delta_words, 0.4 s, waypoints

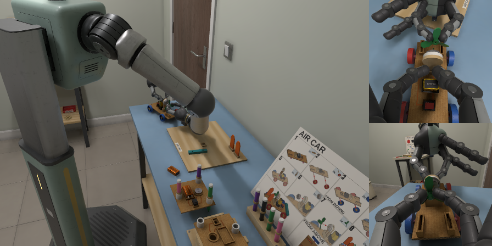R -55 655 1258, -61 -3 79, 79 0 61, 7, tips 0 -14 145, 23 95 135, 0 10 147, -23 98 133. L -99 649 1324, 47 64 -61, -79 0 -61, 3, tips 0 11 145, 23 -103 129, 0 -9 147, -23 -103 129. Base. Camera 743, 1 52 86, 100 -2 0

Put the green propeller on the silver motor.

R left 2 up 1 away 9 cw 2 close 7t500501500i500501499m500498498r500500500 L right 2 near 3 open 1t500500500i500500500m500500500r500500500 B500500500
